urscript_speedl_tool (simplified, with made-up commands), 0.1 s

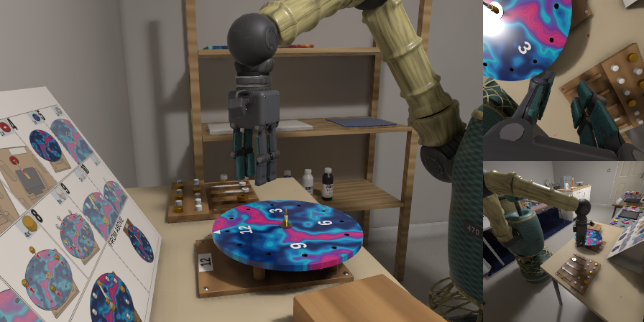R 21 184 639, 0 100 1, -75 0 66, 39. Camera 284, -1 25 97, 100 2 0

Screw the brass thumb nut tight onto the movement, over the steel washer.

speedl(in_tool([-0.113, 0.143, 0.067, 0.01, 0.03, -0.72]), a=5)
rq_move(167)
